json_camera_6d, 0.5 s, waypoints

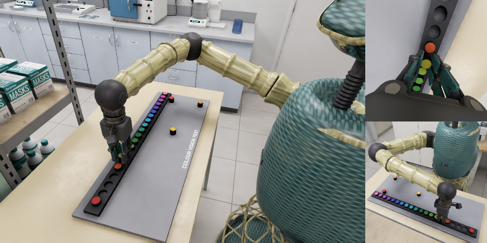R -207 110 778, -4 79 61, -97 -18 18, 22. Camera 1486, 4 -80 -60
{"arm": {"position": [-0.207, 0.110, 0.778], "rotation": [-0.248, 0.581, -0.775, -0.968, -0.180, 0.176], "gripper": 0.022}}

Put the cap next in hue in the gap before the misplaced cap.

{"arm": {"position": [-0.207, 0.117, 0.783], "rotation": [-0.248, 0.580, -0.776, -0.968, -0.181, 0.174], "gripper": 0.000}}
